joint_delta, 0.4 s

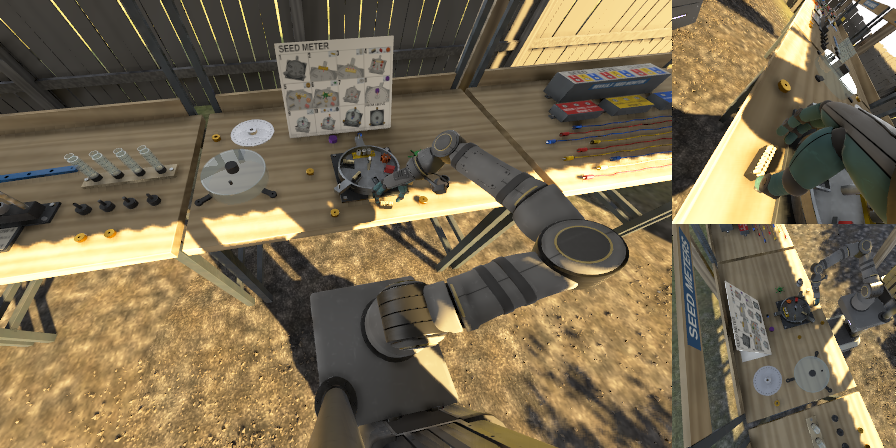R joints 93 61 87 108 -25 66 -77, 401 -85 44, 0 3 -100, 22 98 3, 50, tips 12 8 105, 20 71 106, 6 71 105. Torso joints 478. Base. Head -10 58. Camera 7 146 586, 52 -9 -85, -17 -98 0

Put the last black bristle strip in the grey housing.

R495511477510488479492497t500501500i500499500m500499500 B500500500
